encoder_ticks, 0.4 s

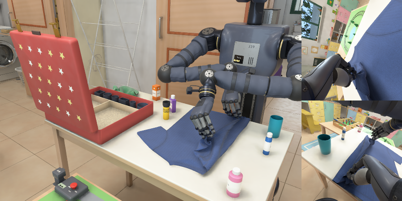R joints 62 19 -96 137 20 -91 107, 308 71 35, -7 33 -94, 98 22 0, 0, tips 15 42 124, 22 48 125, 7 54 128, -13 47 121, -28 49 109. L joints 74 14 -82 86 30 -95 50, 618 59 66, 7 45 -89, -99 14 0, 0, tips 14 -39 123, 22 -51 126, 4 -41 122, -12 -47 122, -28 -49 109. Torso joints 581. Base. Camera 1358 400 533, -72 -58 -38, -63 78 0
2754,2259,961,3612,2280,1009,3271,0,15,42,124,22,48,125,7,54,128,-13,47,121,-28,49,109,2892,2207,1116,3030,2384,970,2622,0,14,-39,123,22,-51,126,4,-41,122,-12,-47,122,-28,-49,109,581,0,0,2048

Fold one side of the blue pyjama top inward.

2752,2274,956,3619,2276,1031,3262,0,20,79,103,18,26,114,5,37,119,-12,47,122,-28,50,109,2875,2169,1084,2996,2351,981,2618,0,20,-73,104,18,-26,113,5,-37,119,-12,-48,122,-28,-49,109,581,0,0,2048
